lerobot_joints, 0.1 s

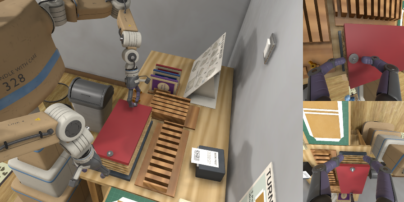R joints 102 24 -109 94 -66 13 -21, 414 -159 200, -1 16 -99, -100 -4 0, 49, tips 0 -33 146, 0 33 147. L joints 88 54 -109 111 -47 -10 -126, 399 255 130, 24 -31 -92, 0 -95 32, 36, tips 0 26 130, 0 -26 130. Torso joints 587. Base. Camera 680 -473 914, -19 69 -69, 94 32 6
{"right_j1.pos": 101.9, "right_j2.pos": 23.6, "right_j3.pos": -108.6, "right_j4.pos": 93.6, "right_j5.pos": -66.4, "right_j6.pos": 13.2, "right_j7.pos": -21.0, "right_grip.pos": 39, "right_thumb_x.pos": 0.0, "right_thumb_y.pos": -33.3, "right_thumb_z.pos": 146.1, "right_index_x.pos": 0.0, "right_index_y.pos": 32.6, "right_index_z.pos": 147.1, "left_j1.pos": 87.7, "left_j2.pos": 54.4, "left_j3.pos": -109.4, "left_j4.pos": 111.5, "left_j5.pos": -46.8, "left_j6.pos": -9.8, "left_j7.pos": -125.7, "left_grip.pos": 28, "left_thumb_x.pos": 0.0, "left_thumb_y.pos": 26.2, "left_thumb_z.pos": 130.3, "left_index_x.pos": 0.0, "left_index_y.pos": -26.2, "left_index_z.pos": 130.3, "t1.pos": 587.2, "forward.pos": 0.0, "left.pos": 0.0, "turn_left.pos": 0.0}

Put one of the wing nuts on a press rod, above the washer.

{"right_j1.pos": 101.9, "right_j2.pos": 23.6, "right_j3.pos": -108.6, "right_j4.pos": 93.6, "right_j5.pos": -66.4, "right_j6.pos": 13.2, "right_j7.pos": -21.0, "right_grip.pos": 39, "right_thumb_x.pos": 0.0, "right_thumb_y.pos": -33.6, "right_thumb_z.pos": 146.2, "right_index_x.pos": 0.0, "right_index_y.pos": 32.9, "right_index_z.pos": 147.1, "left_j1.pos": 88.3, "left_j2.pos": 54.5, "left_j3.pos": -109.1, "left_j4.pos": 111.8, "left_j5.pos": -47.5, "left_j6.pos": -9.5, "left_j7.pos": -125.3, "left_grip.pos": 28, "left_thumb_x.pos": 0.0, "left_thumb_y.pos": 26.2, "left_thumb_z.pos": 130.3, "left_index_x.pos": 0.0, "left_index_y.pos": -26.5, "left_index_z.pos": 130.7, "t1.pos": 587.2, "forward.pos": 0.0, "left.pos": 0.0, "turn_left.pos": 0.0}
